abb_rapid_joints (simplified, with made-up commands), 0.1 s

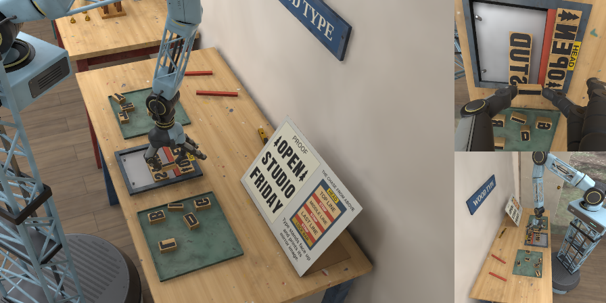R joints 60 64 7 129 24 -15 -45, 317 -329 949, 2 -1 -100, 82 -57 3, 47, tips 0 -37 176, 30 112 167, 0 33 178, -30 117 164. Torso joints 861. Base. Camera -603 -1003 2139, 64 31 -71, 49 -87 5
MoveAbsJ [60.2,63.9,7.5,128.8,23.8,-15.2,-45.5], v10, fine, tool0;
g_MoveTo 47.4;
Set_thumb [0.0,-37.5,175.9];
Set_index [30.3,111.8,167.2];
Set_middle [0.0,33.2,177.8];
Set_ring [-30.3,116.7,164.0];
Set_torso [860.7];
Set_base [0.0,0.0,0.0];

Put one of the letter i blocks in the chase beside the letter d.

MoveAbsJ [56.3,64.8,10.2,131.5,27.2,-19.5,-42.2], v400, fine, tool0;
g_MoveTo 32.8;
Set_thumb [0.0,-34.8,175.1];
Set_index [30.3,112.3,166.8];
Set_middle [0.0,30.0,177.0];
Set_ring [-30.3,116.9,164.0];
